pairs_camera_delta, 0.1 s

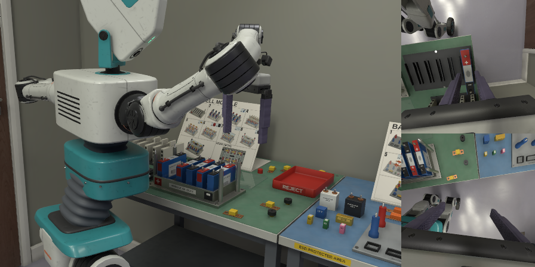R 118 0 1138, -3 97 24, 61 21 -76, 128. L -393 19 1772, -3 97 24, -82 -16 55, 38. Base. Camera 1399, 3 -97 -24

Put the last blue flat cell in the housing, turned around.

L: position x=+0 y=+20 z=+5 rotation rx=+0.3 ry=+0.3 rz=+0.0 | base forward=+0 left=+0 turn_left=+0.0
